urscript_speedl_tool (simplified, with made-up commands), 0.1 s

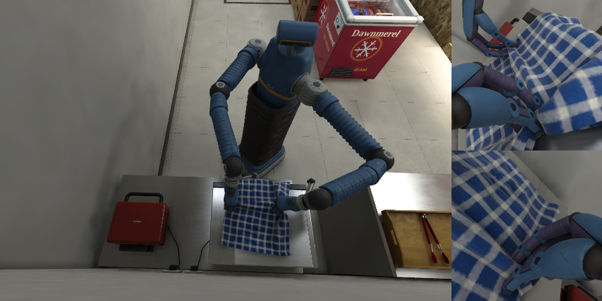R 34 1061 283, 0 100 2, -15 2 -99, 15, tips 14 23 144, 23 54 142, 6 53 142, -10 46 138. L 266 1038 255, 0 100 -1, 100 0 -8, 0, tips 11 -37 144, 25 -46 143, 3 -50 146, -11 -43 138. Camera 2267, 0 88 48, 100 0 0

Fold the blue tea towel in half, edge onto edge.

right: speedl(in_tool([0.000, 0.000, 0.000, 0.00, 0.00, 0.00]), a=5)
right: rq_move(232)
right: set_thumb([0.000, 0.000, 0.000])
right: set_index([0.000, -0.015, 0.001])
right: set_middle([0.000, -0.012, 0.001])
right: set_ring([0.000, 0.000, 0.000])
left: speedl(in_tool([0.000, 0.000, 0.000, 0.00, 0.00, 0.00]), a=5)
left: rq_move(254)
left: set_thumb([0.000, 0.000, 0.000])
left: set_index([0.000, 0.000, 0.000])
left: set_middle([0.000, 0.000, 0.000])
left: set_ring([0.000, 0.000, 0.000])
